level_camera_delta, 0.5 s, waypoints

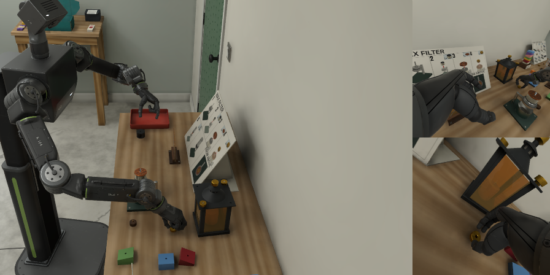R -48 1073 996, -1 100 0, 100 1 1, 26, tips 13 23 103, 19 61 105, 5 61 104, -8 34 54, -18 33 49. L -182 844 1391, -6 71 -70, -100 0 8, 37, tips 12 -5 105, 13 -73 106, 6 -37 62, -8 -33 55, -18 -32 50. Base. Camera 1096, 4 56 83, 100 -7 0

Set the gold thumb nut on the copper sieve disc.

R500511500500500500509t499493501i500502500m500502501r500500502l501499501 L500500500500500500501t500500500i500500500m500500500r500500500l500500500 B500500500
